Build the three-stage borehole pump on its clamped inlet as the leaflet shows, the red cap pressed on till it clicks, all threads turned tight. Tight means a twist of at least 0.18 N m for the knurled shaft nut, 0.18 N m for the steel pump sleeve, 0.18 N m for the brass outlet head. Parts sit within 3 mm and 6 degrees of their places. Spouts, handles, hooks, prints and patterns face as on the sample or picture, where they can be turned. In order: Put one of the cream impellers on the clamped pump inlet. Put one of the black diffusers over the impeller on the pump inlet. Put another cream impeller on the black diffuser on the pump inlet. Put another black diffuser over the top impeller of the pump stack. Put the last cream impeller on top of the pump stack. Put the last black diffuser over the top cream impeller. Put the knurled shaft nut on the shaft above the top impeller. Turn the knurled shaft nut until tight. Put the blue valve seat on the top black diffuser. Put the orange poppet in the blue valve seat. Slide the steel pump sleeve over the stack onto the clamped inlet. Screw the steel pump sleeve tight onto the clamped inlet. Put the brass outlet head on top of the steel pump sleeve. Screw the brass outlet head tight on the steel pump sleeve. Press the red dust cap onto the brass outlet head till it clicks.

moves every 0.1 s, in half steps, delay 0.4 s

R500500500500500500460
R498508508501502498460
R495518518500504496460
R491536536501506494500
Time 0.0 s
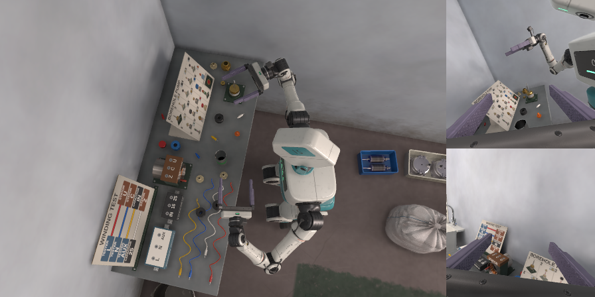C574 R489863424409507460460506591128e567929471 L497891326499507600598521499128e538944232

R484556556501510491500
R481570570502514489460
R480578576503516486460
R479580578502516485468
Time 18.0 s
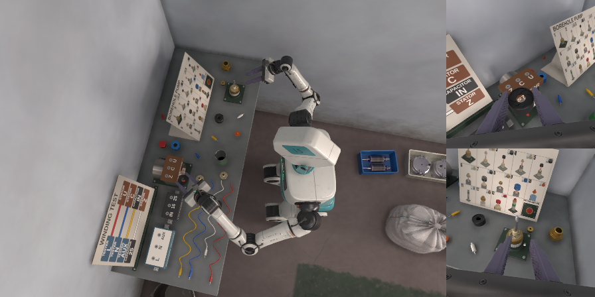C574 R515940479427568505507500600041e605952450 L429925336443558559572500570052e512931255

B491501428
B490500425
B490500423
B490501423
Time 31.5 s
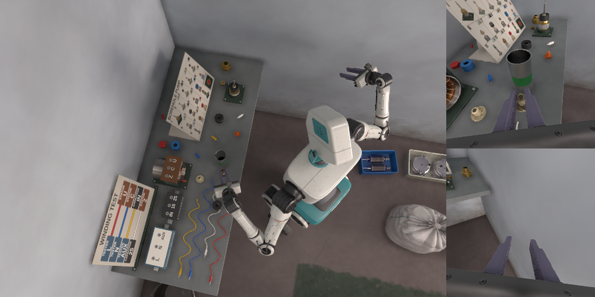C574 R649940486452568555576500565041e692952402 L479956350482562576597500523017e536958254

L461440524514498492500
L441468538519498488500
L430494554522498485500
L428510569523500483500
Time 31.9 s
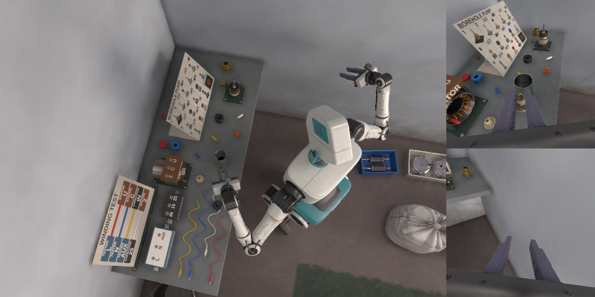C574 R649940486452568555576500565041e692952402 L478933351482561577597499523017e516948254

L441518584521504484500e467508546
L455520594517508487500e462510559
L474518602512510491500e462510570
L488516606508512493500
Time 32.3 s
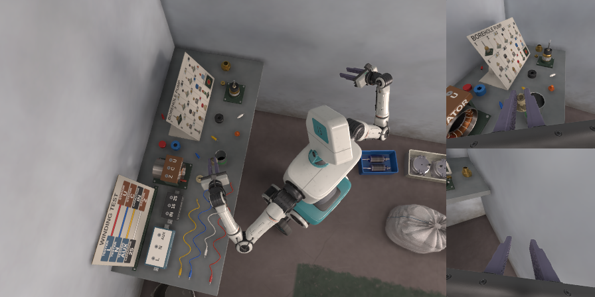C574 R649940486452568555576500565041e692952402 L465928361488552585596486523017e506942257

L502512609507514495500
L511510610505516499500
L522504610502518501500
L532500608499518502500
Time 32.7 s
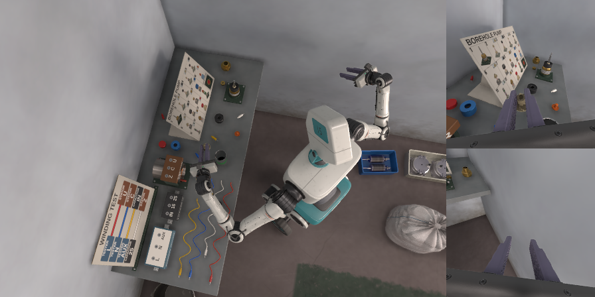C574 R649940486452568555576500565041e692952402 L457931381499543590596474514017e497943269

L539498605499518506500e486494600
L545496602498520508500
L552494599497520510500
L556490595496520511500
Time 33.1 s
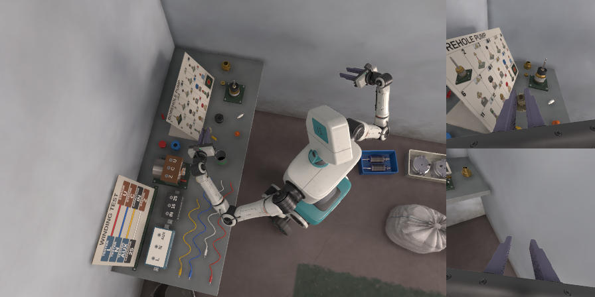C574 R649940486452568555576500565041e692952402 L459932405511541591596472501017e490943289

L560488592494520515500
L562486589493520517500
L567486584492520518500
L567486580491520520500
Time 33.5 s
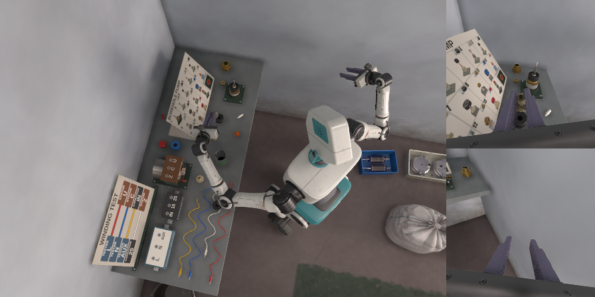C574 R649940486452568555576500565041e692952402 L469931427522544587596477487017e487940310

L566486577492520523500e525450586
L561488574493518521500
L548496574494512515500
L530504572497506510500
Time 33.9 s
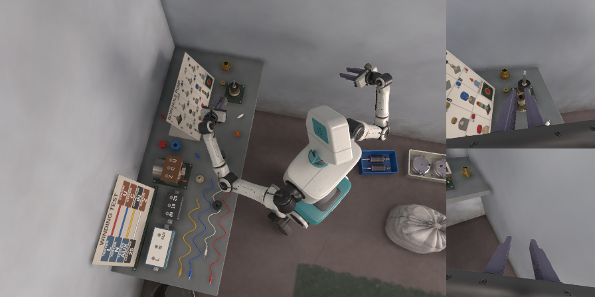C574 R649940486453568555576500565041e692952402 L483928447530553580595488472017e488931330

L517508570
L509510565
L504510549
L501506531
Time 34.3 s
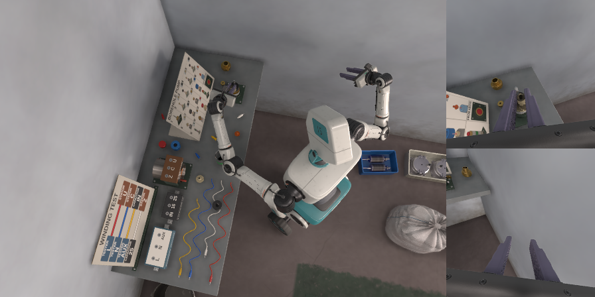C574 R649940486452568555576500565041e692952402 L495927463531561573592499461017e494919348

L498502515
hold
hold
L500500500
